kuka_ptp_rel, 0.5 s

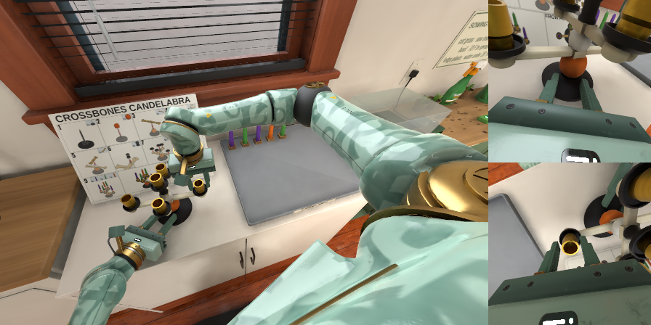R joints 89 33 -90 101 -133 103 60, 484 -125 111, 0 1 -100, 40 92 1, 39. L joints 18 20 -38 98 64 -29 149, 500 0 27, 57 -76 -30, -80 -60 0, 41. Torso joints 279. Base. Head -37 48. Camera 152 -47 552, 54 -40 -74, -60 -80 0

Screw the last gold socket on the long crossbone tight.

R: PTP_REL {A1 6.43, A2 -0.51, A3 -8.50, A4 -0.03, A5 7.86, A6 -7.92, A7 -54.44}
L: GRIP(40.3)
